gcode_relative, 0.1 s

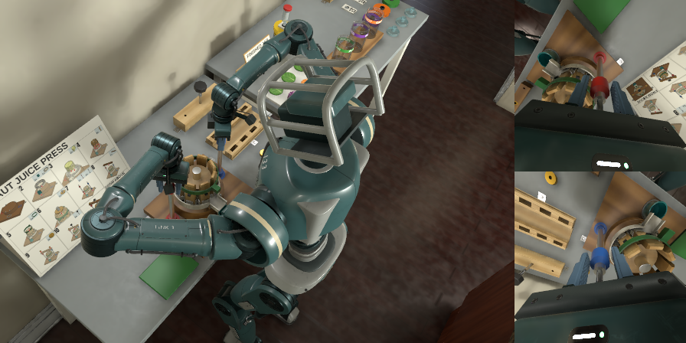R 362 -82 217, 1 0 -100, -64 77 -1, 40. L 362 154 216, 1 0 -100, 85 52 0, 40. Base. Camera -175 659 1395, 26 -50 -82, -80 -59 11

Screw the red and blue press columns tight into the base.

T1 G91 G1 X-0.2 Y-0.1 Z0.4 A-0.3 B0.4 C10.7 S19.2
T2 G91 G1 X-0.2 Y-0.7 Z0.7 A-0.5 B0.3 C11.7 S40.3
